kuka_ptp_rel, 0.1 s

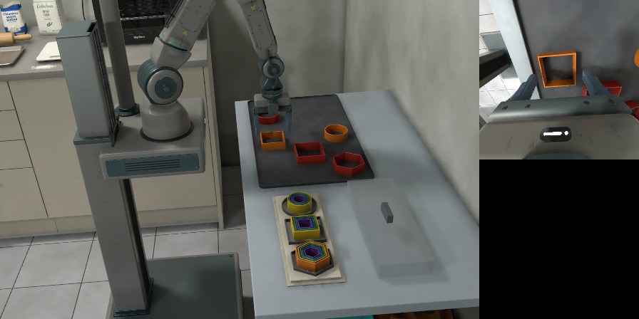R joints -20 29 -5 136 9 15 97, 391 92 62, 0 0 -100, 100 0 0, 90. Torso joints 551. Base. Camera 255 -1524 949, 1 85 -52, 100 -5 -6

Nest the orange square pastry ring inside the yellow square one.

PTP_REL {A1 0.57, A2 1.42, A3 0.54, A4 0.07, A5 0.30, A6 -1.57, A7 -0.42}
